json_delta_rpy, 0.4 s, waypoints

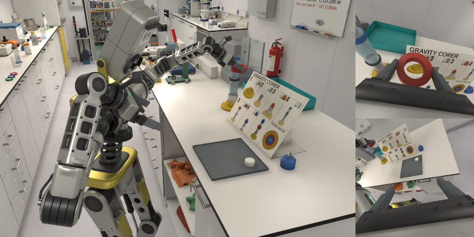R 254 -208 365, 50 62 -61, 63 -74 -24, 110. L 458 537 306, 71 37 -59, 46 -89 0, 84. Base. Camera 527 -918 726, -24 86 -45, 97 25 -2

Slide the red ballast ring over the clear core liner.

{"right": {"position": {"x": -0.5, "y": -0.6, "z": 0.0}}, "left": {"position": {"x": -24.1, "y": 151.8, "z": 46.9}, "rotation": {"roll": 0.5, "pitch": -0.4, "yaw": 12.3}, "grip": 0.67}}
